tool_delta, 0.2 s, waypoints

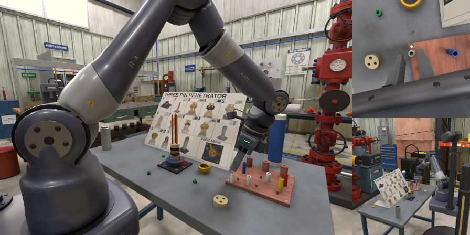R 190 244 489, -29 94 19, 55 0 84, 25. Base. Camera 319, 0 18 98, 100 1 0

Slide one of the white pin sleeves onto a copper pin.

R498500501500499500500 B500500500
